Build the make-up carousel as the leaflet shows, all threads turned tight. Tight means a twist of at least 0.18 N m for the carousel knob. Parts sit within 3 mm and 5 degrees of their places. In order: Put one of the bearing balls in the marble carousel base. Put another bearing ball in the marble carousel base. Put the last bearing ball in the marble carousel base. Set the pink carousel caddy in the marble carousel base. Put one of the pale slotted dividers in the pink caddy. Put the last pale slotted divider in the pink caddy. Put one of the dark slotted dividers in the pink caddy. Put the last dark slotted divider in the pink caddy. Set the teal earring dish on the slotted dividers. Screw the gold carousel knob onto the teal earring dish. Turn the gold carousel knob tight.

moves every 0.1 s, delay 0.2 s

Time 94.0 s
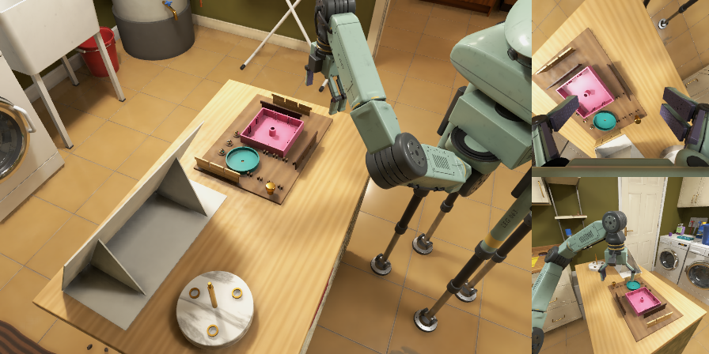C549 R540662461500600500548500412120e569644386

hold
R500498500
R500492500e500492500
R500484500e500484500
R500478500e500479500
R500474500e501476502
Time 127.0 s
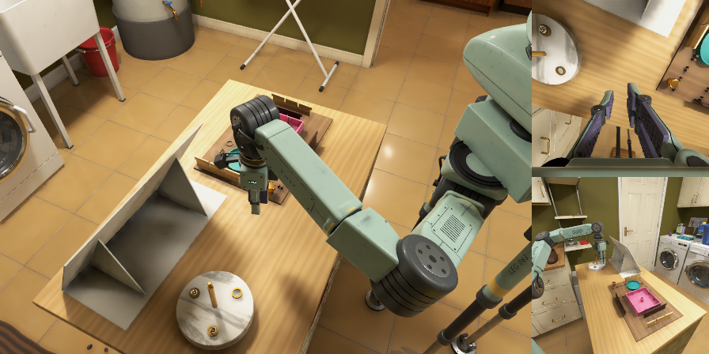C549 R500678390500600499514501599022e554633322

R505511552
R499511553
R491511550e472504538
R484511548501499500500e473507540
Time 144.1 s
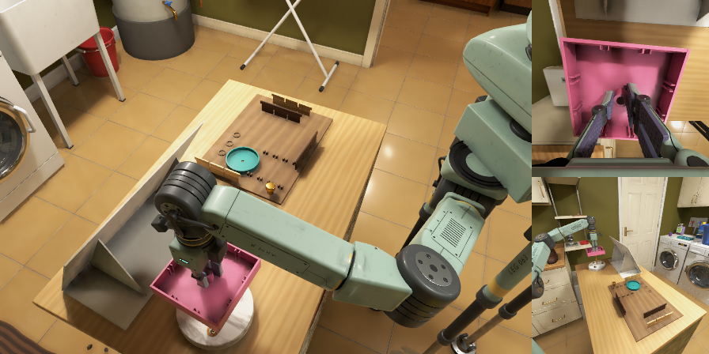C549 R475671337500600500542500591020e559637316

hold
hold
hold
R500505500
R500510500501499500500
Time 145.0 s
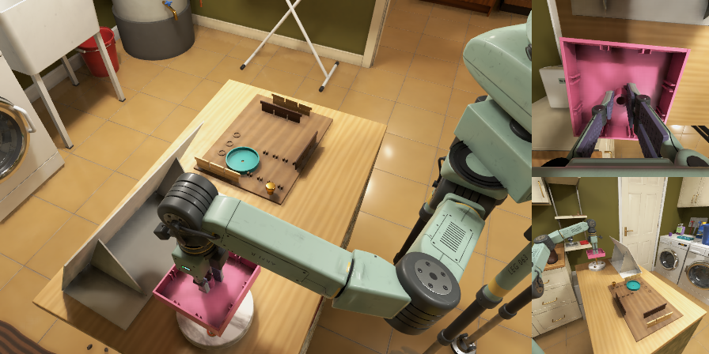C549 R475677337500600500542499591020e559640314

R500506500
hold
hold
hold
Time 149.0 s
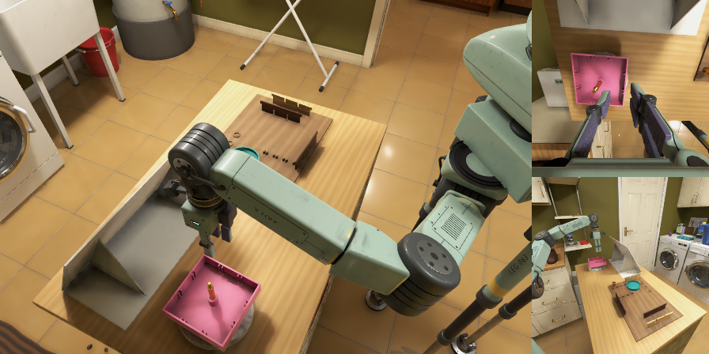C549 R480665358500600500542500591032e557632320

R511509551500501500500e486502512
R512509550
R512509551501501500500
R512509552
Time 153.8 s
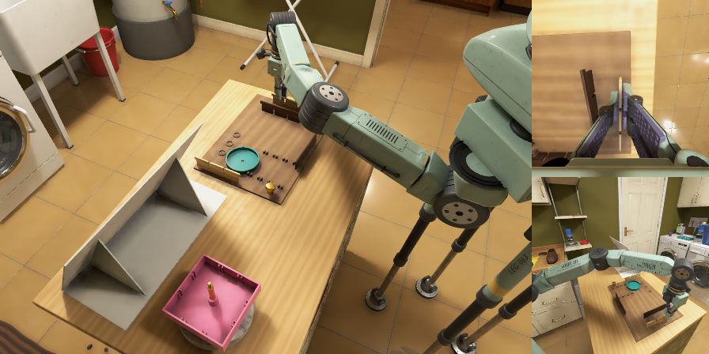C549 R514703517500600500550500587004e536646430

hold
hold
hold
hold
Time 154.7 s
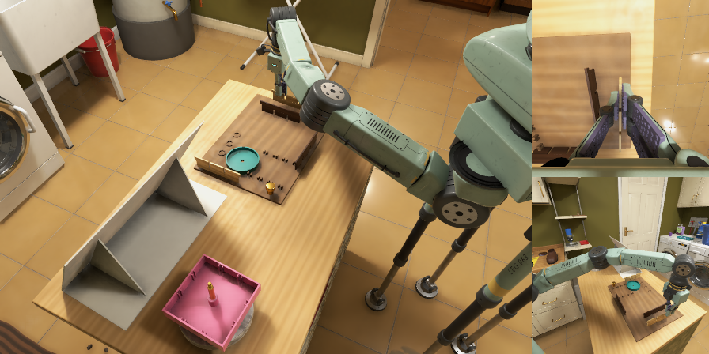C549 R514696516499600500551500586003e537643429

R490475461500511499500
R489487453499512499500
R488496450499513499500
R488498449499514499500
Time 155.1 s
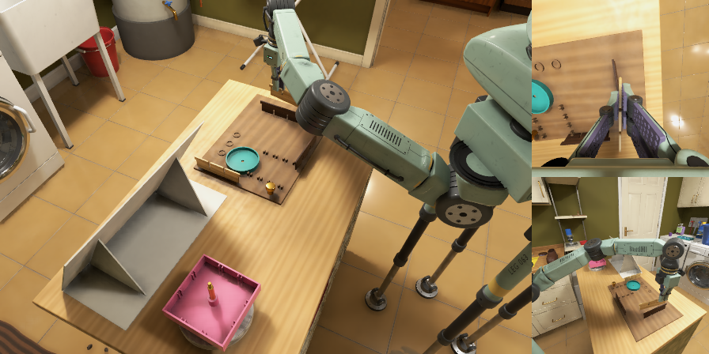C549 R510685501499600500562500578003e532636413

R488499449499514499500
R487499448499514500500
R487499449500514499500
R488499449500514499500
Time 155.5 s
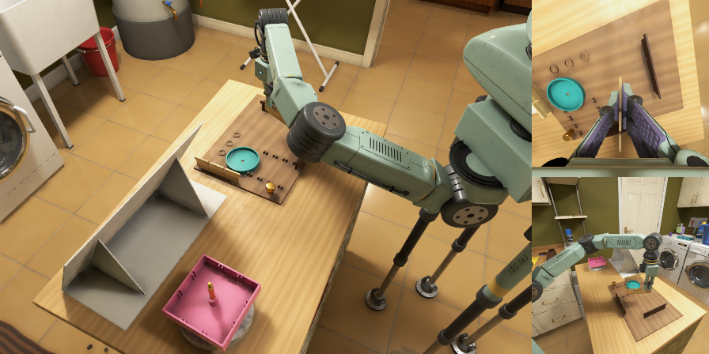C549 R505684478499600500577501563003e527634391

R488500449499514499500
R488499449499514499500
R487499448499514499500
R487499450500513500500
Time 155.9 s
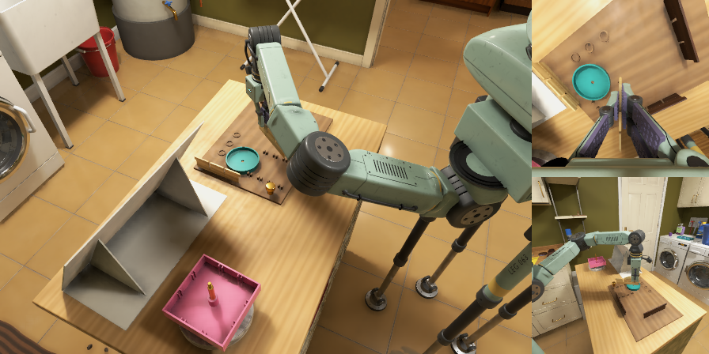C549 R501683458500600500588500548003e527634375

R487499449500513500500
R488498449499514500500
R488498450499514500500e510511465
R487499448499514500500e512511465
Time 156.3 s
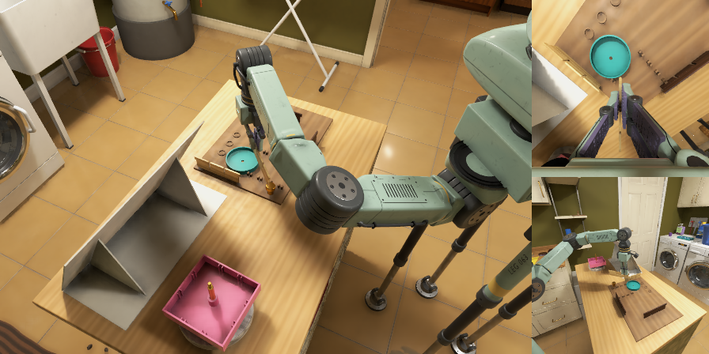C549 R495682433500600501597500526003e532637352

R488499448499513499500
R488498449500513500500
R488498450500514500500
R487499449499514500500e518500474
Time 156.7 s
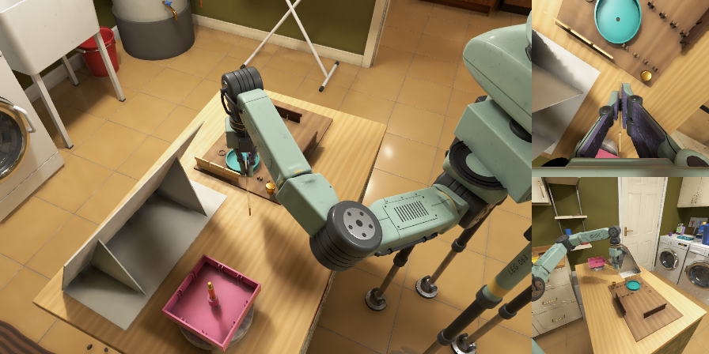C549 R490682413500600501600500508003e536640340

R487498450499514500500e521492477
R487498449499514500500e520495478
R488499450500513500500
R487499448500513500500
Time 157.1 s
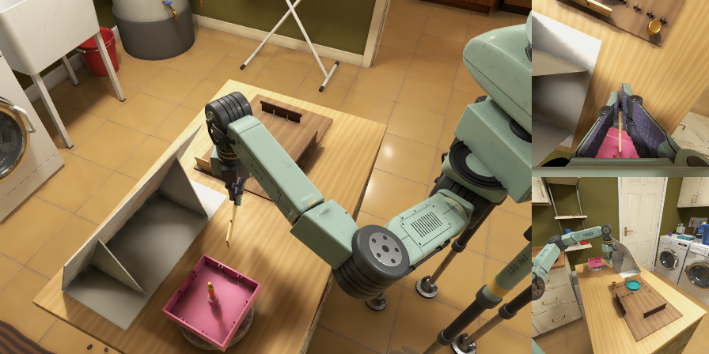C549 R484681388500600500599500484003e546641326

R488499449499514500500e516498485
R488498451499514500500e516491489
R488498452499513501500
R490500457500511501500
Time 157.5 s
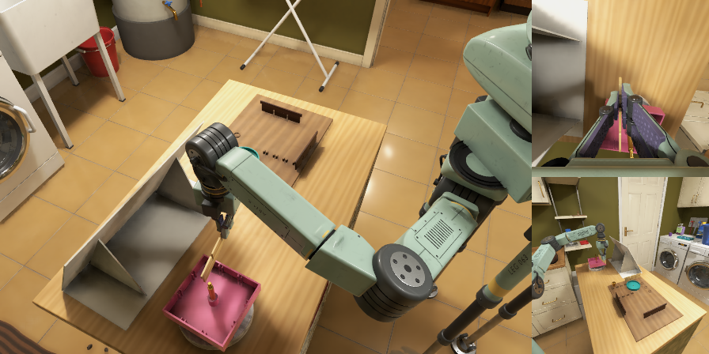C549 R479680366500600501593500464003e553641319

R492502466500509500500
R495506481499506500500
R498510493
R499507498
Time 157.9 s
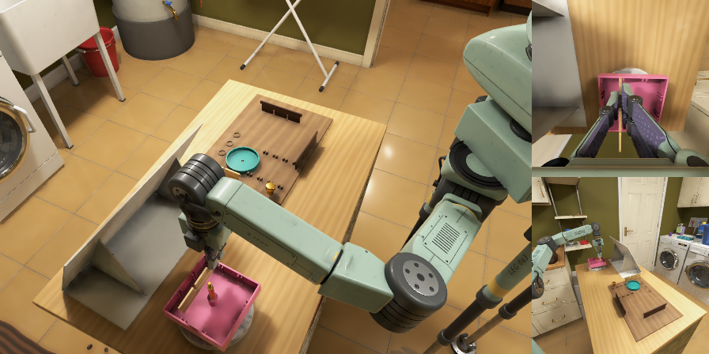C549 R475682351500600501587500452003e556642316

R500502500
hold
hold
hold
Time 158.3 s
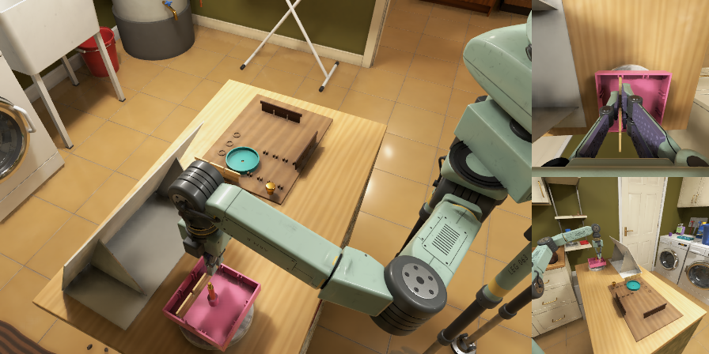C549 R475683351500600500587500451003e556643316

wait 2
R500503500
R501505500500500499500
R501506500
R500507501
R500509500
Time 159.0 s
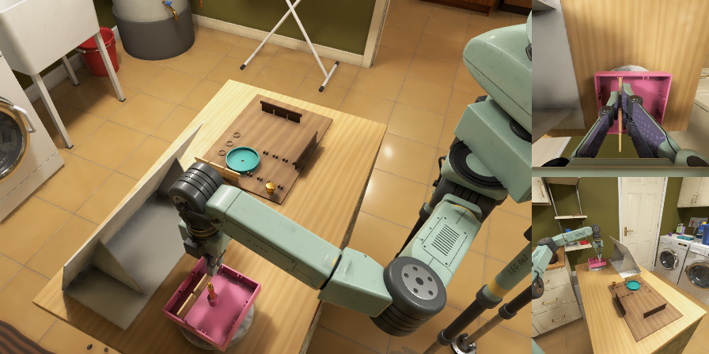C549 R475685351501600500587500451003e556644315

R500510500
R500510500
R500510500
R500509500
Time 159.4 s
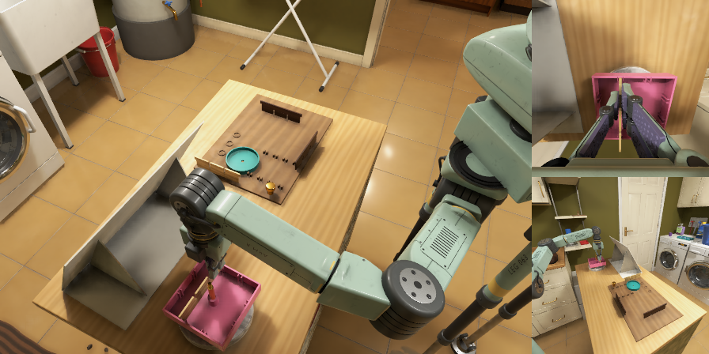C549 R475689351501600500587499451003e556646315

R500506500
R500503500
hold
hold
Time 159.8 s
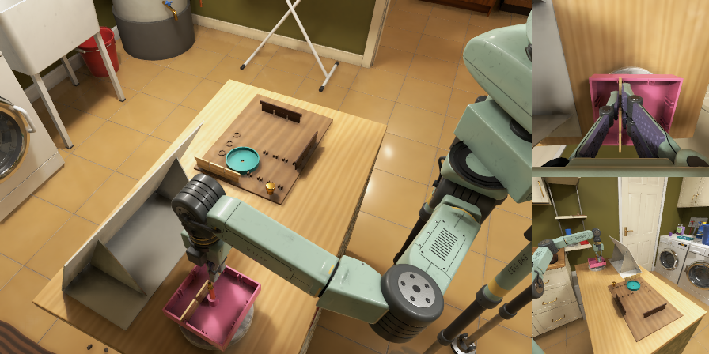C549 R475692351501600500587499451003e556647314

R500500500500500500510
R500500500500500500507
hold
hold
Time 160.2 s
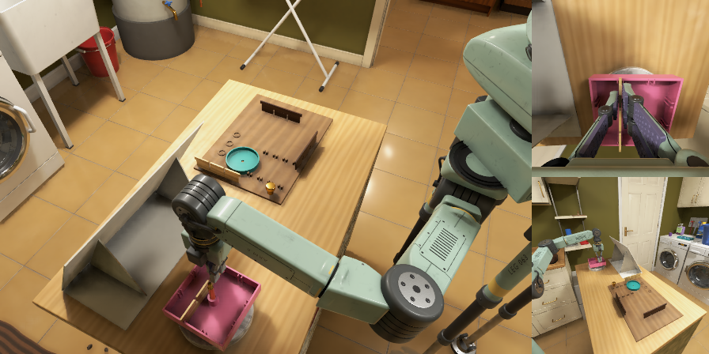C549 R475692351501600500587499451012e556647314

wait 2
R500492500
R500485502500501500500
R504480509500505500500
R508481517499509500500
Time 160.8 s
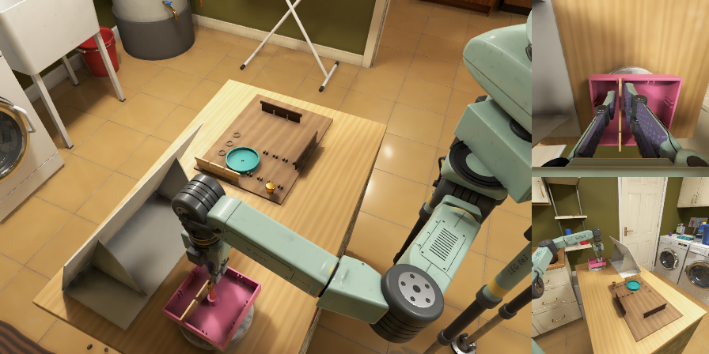C549 R475690351501600500587500451013e556646315

R511489526499513501500
R514498532499517500505
R515503535499519500500
R515504534499518500500
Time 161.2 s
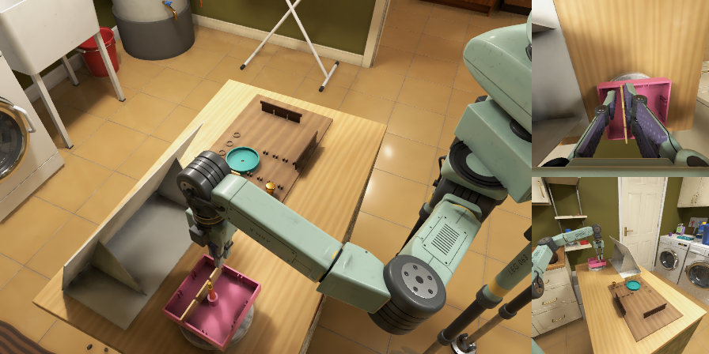C549 R478684358500600499581500441013e556643316

R516503535499518500500
R515503535499518500500
R514503534499518500500
R515503535499518500500
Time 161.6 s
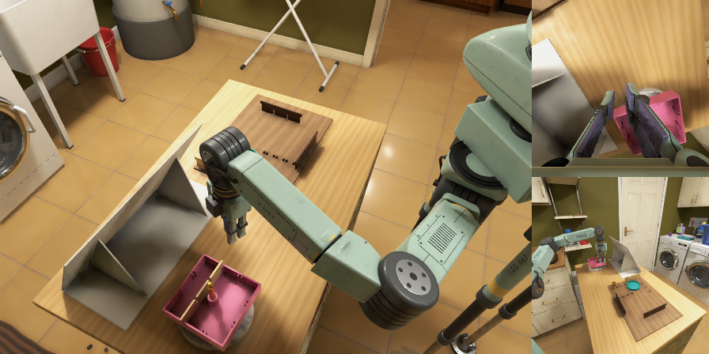C549 R486685375499600497558498419018e552643319

R515503535499518500500
R515503534498518499500
R514503534498518499500
R513503534499518500500
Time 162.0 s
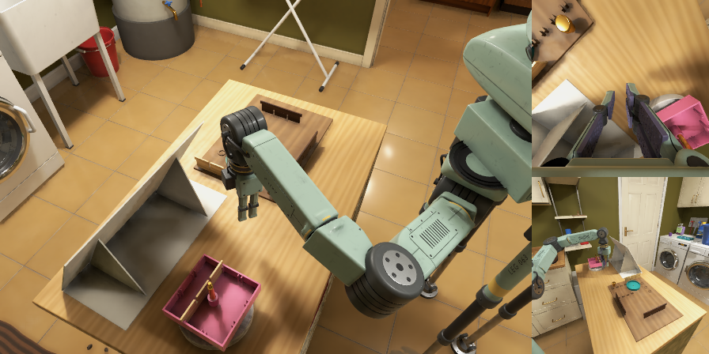C549 R492686389497600495537497407018e548643322

R511503534499518500500
R508503534499517499500
R504504534498517499500
R500505534498518499500
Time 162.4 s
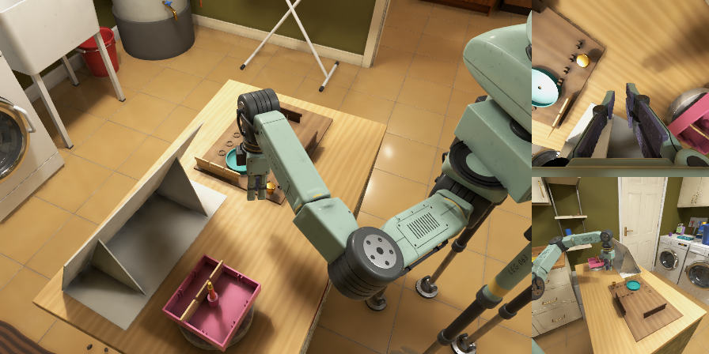C549 R498688406496600493506493400018e540643332

R492505533499518499500
R484505532499518499500
R473506529499517499500
R464506527499516499500
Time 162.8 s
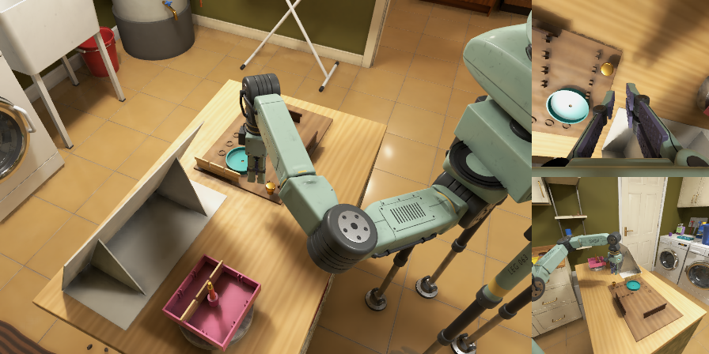C549 R496690421496600491479491403018e532644346

R464507522499513500500
R470508517500510500500
R483510508500505501500
R493511503500502501500
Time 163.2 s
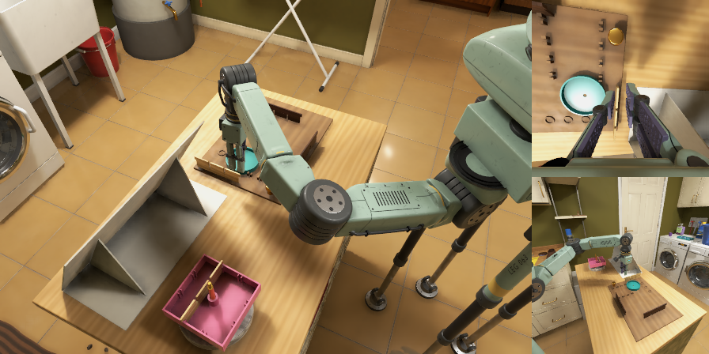C549 R482693431496599490458490410018e526647360

R498507500
hold
hold
hold
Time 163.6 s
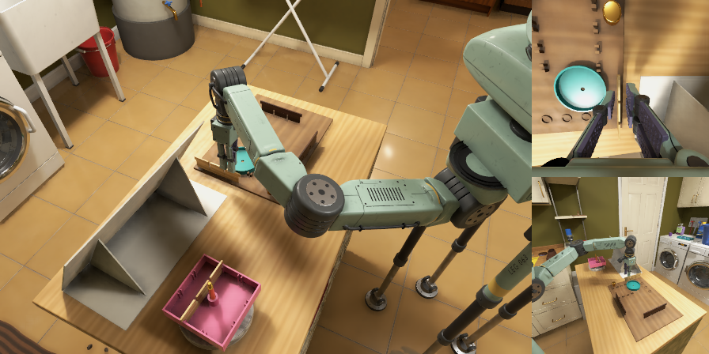C549 R478696433496599490455489411018e525648361

hold
R500506500
R500512500
R500512500
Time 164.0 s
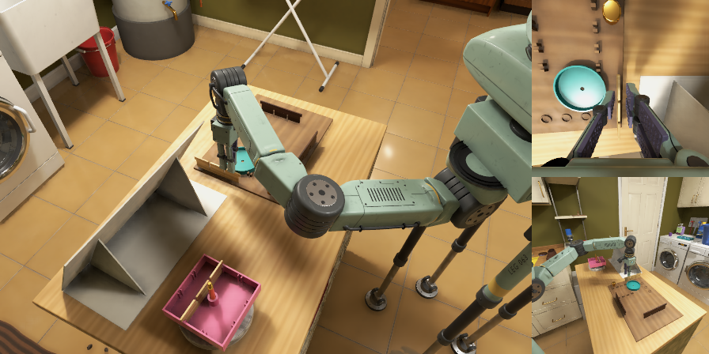C549 R478697433495599491455489411018e525648361

R500510500
R500508500
R500506500
R500503500
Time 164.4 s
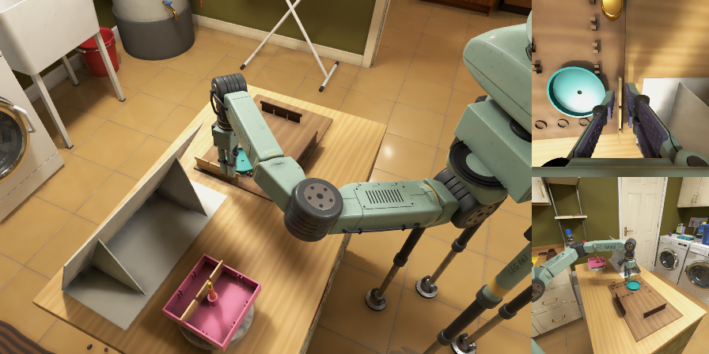C549 R478702433495599491455489411018e525651360

hold
R500500500500500500482
hold
hold
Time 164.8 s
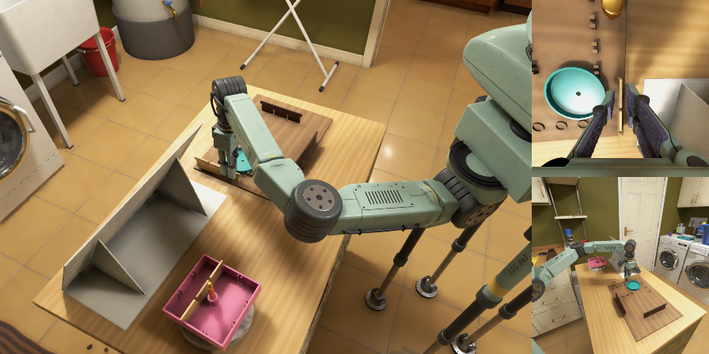C549 R478703433495599491455489411018e525651360

hold
hold
hold
hold
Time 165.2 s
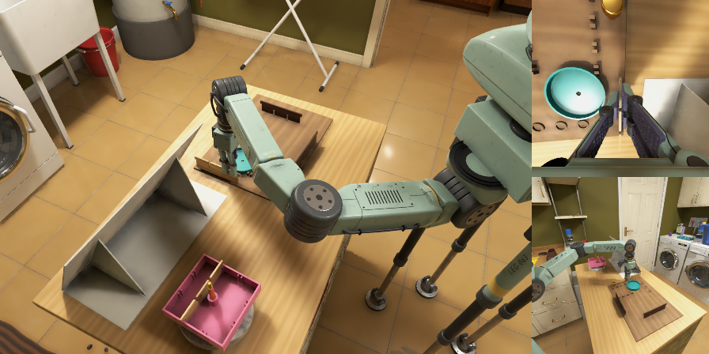C549 R478703433495599491455489411003e525651360

hold
hold
hold
R500492500
R502484499
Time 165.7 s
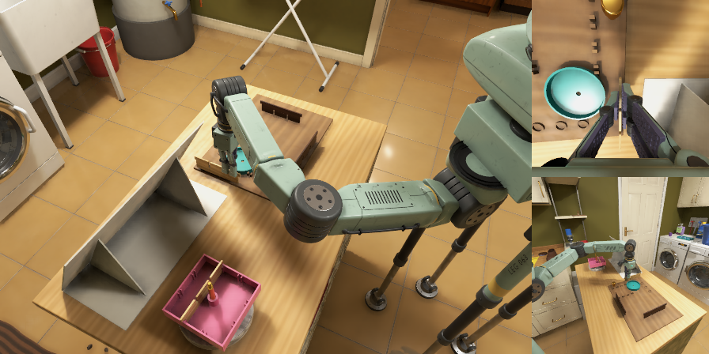C549 R478703433495599491455489411003e525651360

R511478495501496501500
R521476490501492501500
R533478485501489500500
R542484482501486499500
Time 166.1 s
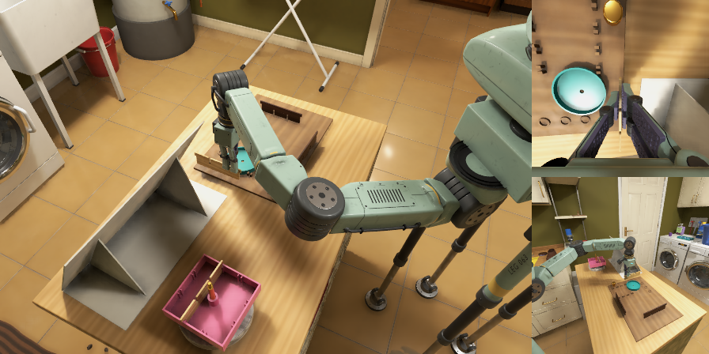C549 R482695432495599491459490409003e527646356

R545488481502484500500
R545488480502483500500
R543487477502483499500
R539487475501482499500
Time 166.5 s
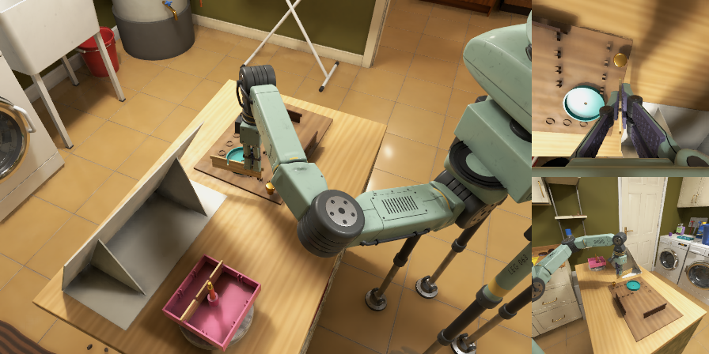C549 R500688424495600493479492403003e534642343

R532487473501482499500
R526486471502482499500
R518486468502482499500
R509487466501482499500
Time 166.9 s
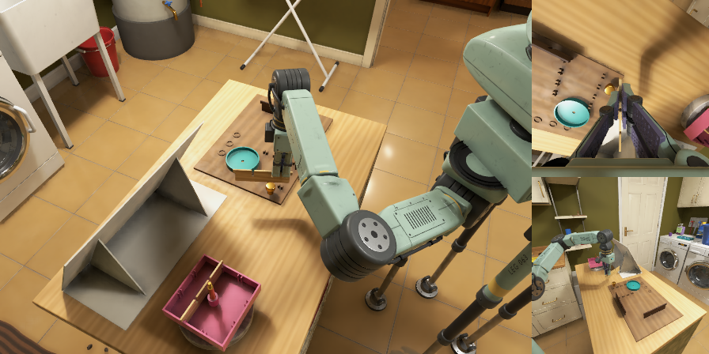C549 R516682413496600494506494400003e545638329

R500487464501482500500
R493486462501482500500
R485486459501482500500
R479487458501483500500
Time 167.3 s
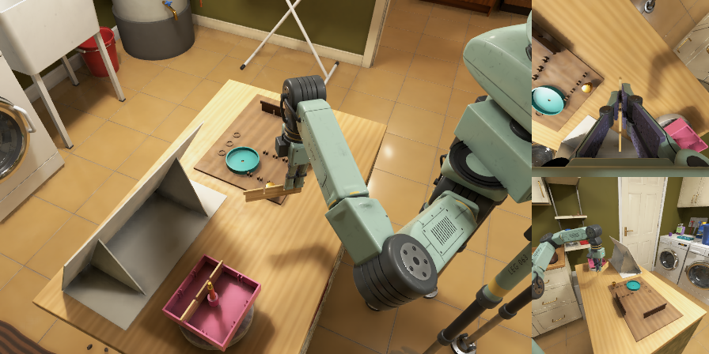C549 R519677400497600496529497404003e553637321

R475487458501483500500
R473488459501484500500
R472488460501484500500
R472488460500484500500
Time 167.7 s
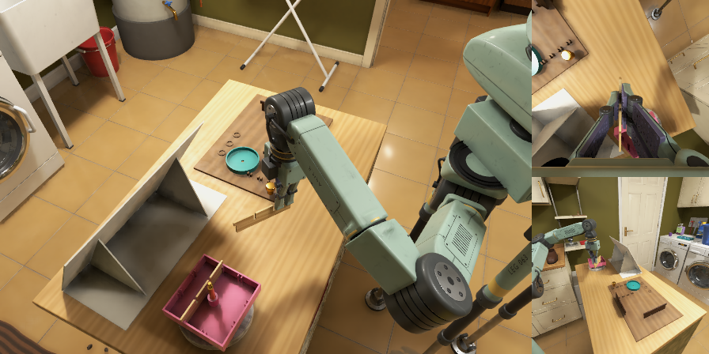C549 R509671379499600498556499417003e564637312

R472488459500484501500
R472489458500484501500
R471493458500484500500
R472502462500485500500
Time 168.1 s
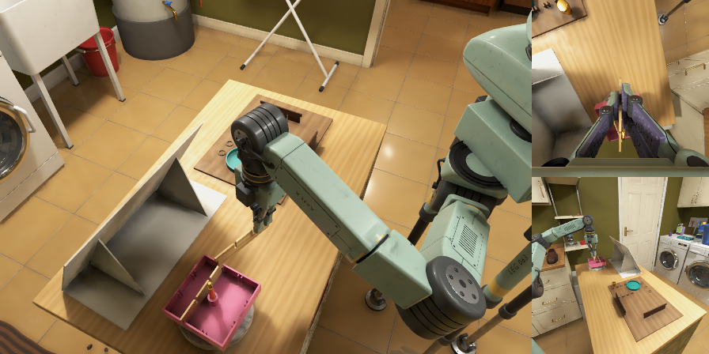C549 R497665361500600499575500433003e566636311

R478519470500488500500
R486535480500492501500
R493538491e507507493
R498533498e508500495
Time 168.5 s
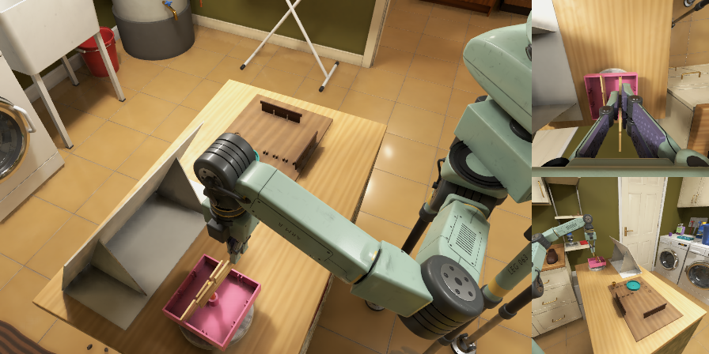C549 R487670346501600501587500450003e565640310

R500522501
R500516501
R500508500
hold
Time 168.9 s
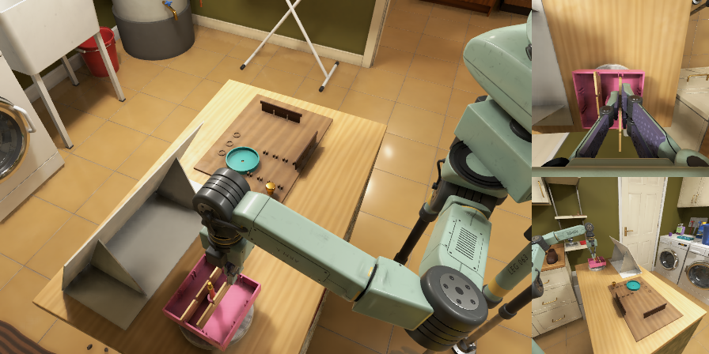C549 R486682345500600500587500451003e567641309

hold
hold
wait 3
R501502501499499499500
R501505501
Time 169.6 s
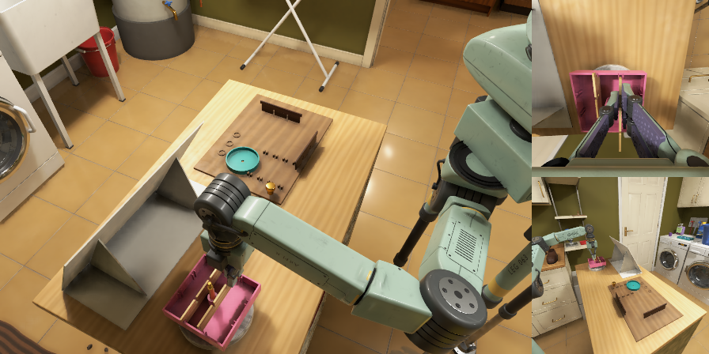C549 R486684344500600500587500451003e567641309

R501506501
R501506500
R500508500
R500510500
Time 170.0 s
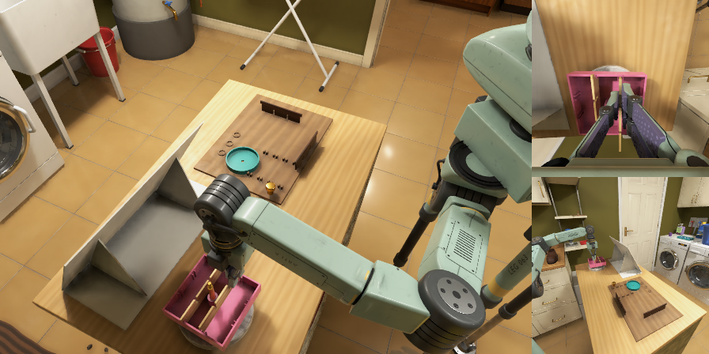C549 R486686345501600500588499452003e567642308

R500510500
R500510500
R500509500
R500506500
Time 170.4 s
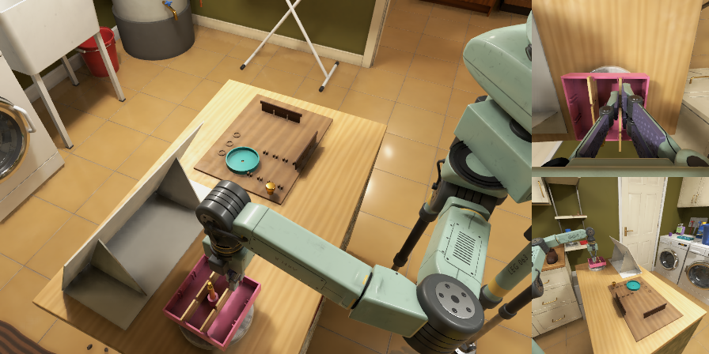C549 R486690345501600499588499452003e567644308

R500503500
hold
hold
R500500500500500500510
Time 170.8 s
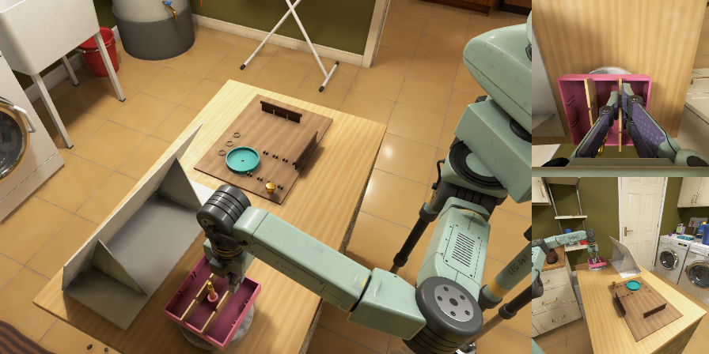C549 R486692345501600500588499452003e567645307

R500500500500500500507
hold
hold
hold
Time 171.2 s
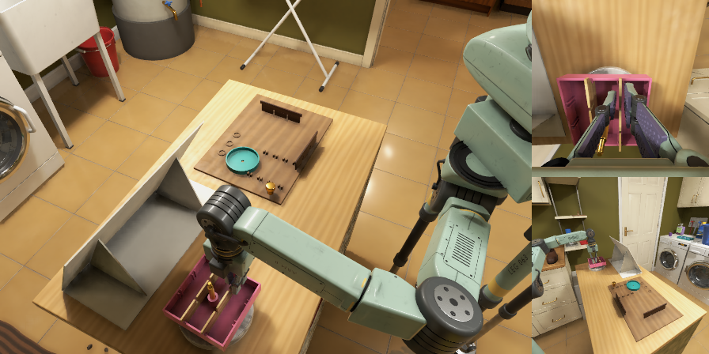C549 R486692345501600500588499452013e567645307

hold
R500492500
R501484502
R506480513
R511482526500500500505
R516490538
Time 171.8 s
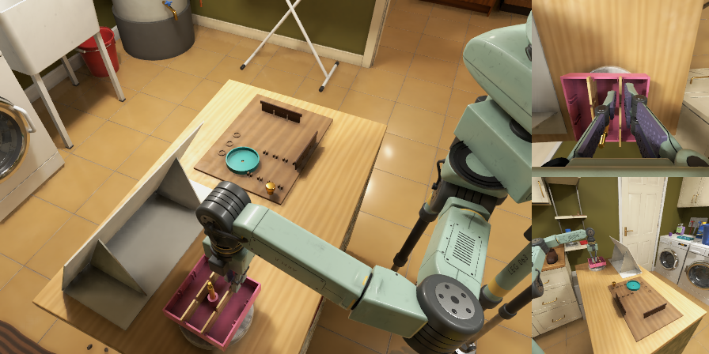C549 R487688346501600500588499452013e567642308

R520499546
R522504549
R522504550
R521504549
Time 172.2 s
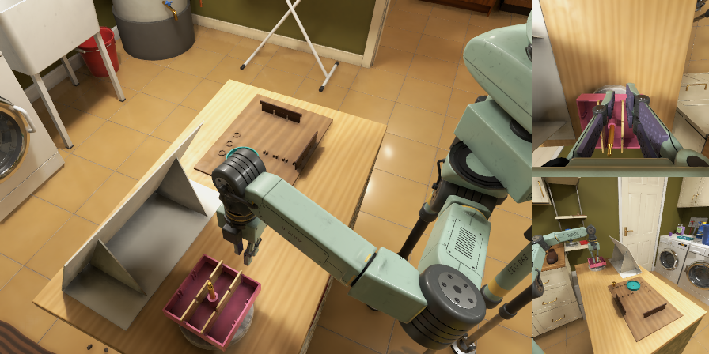C549 R494685363500600499588499452018e565639311

R522504551
R521504549
R522504550
R522504548
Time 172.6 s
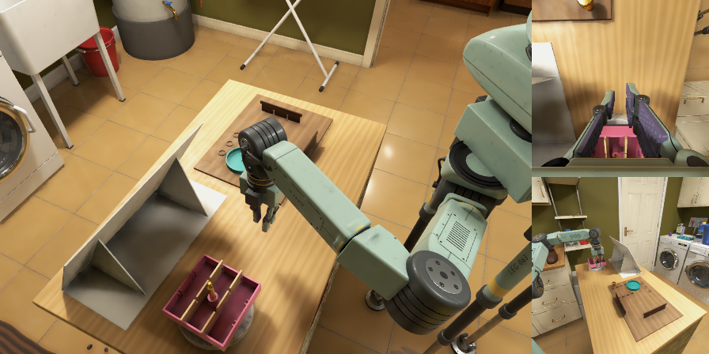C549 R504686385500600499588499452018e558636317

R522504549e476501522
R522504550501501500500e471508526
R521504551e473503529
R521504549
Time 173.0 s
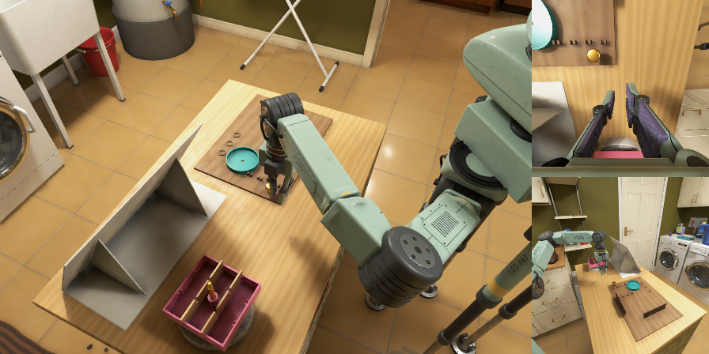C549 R513688407500600499588499452018e548635327

R522503550e474502537
R522503550e472510539
R522504550e475505543
R522504550
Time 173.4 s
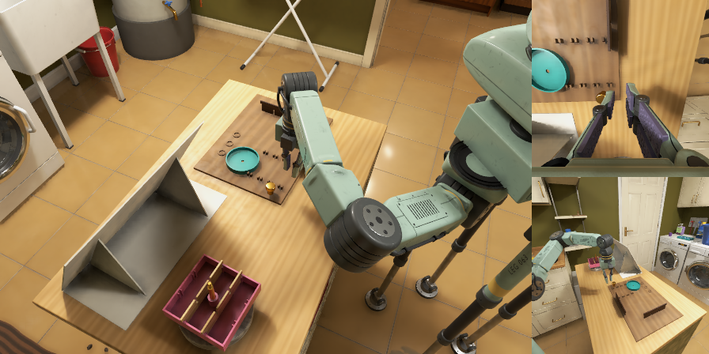C549 R523690429500600499587500451018e536636343

R522504550
R521504549e483509549
R520504548e484514549
R518505543e491507544
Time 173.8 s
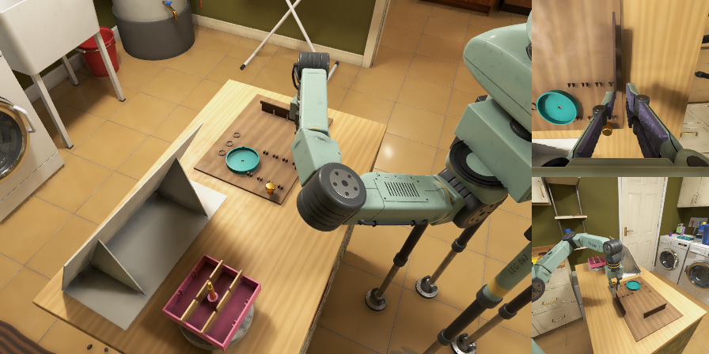C549 R532691451500600499587499451018e528636364

R515505534e496501534
R509508519
R503511508
R500508502
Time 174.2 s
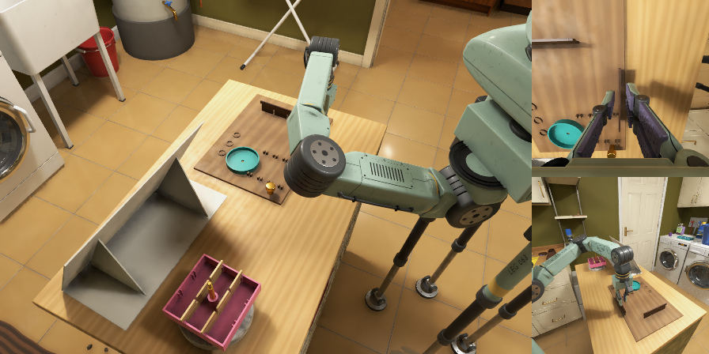C549 R539694468500600499587499451018e525638380

hold
hold
hold
hold
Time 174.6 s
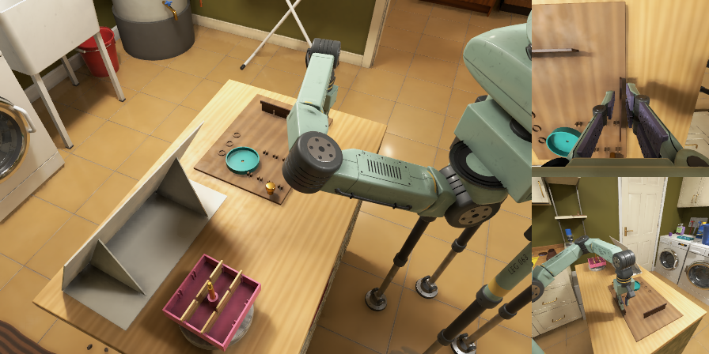C549 R540696469500600500587500451018e525639380

R500506499
R500512499
R500513499
R500510500
R500508500
